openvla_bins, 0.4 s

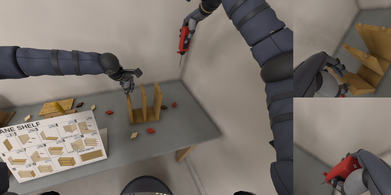R 198 -290 528, 0 68 73, -25 -71 66, 34, tips 25 29 122, 23 79 125, 4 78 125, -12 65 120, -27 73 109. L -95 -30 563, -3 76 65, -26 62 -74, 17, tips 13 -30 125, 24 -62 125, 6 -62 125, -10 -40 66, -21 -39 59. Base. Head 0 47. Camera 671, 0 -69 -73

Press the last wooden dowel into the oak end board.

128 129 129 128 128 128 51 128 128 128 128 128 128 128 128 128 128 128 128 128 128 128 130 113 117 128 128 128 17 129 127 127 128 128 128 128 127 128 128 128 128 128 128 128 128 128 128 128 128
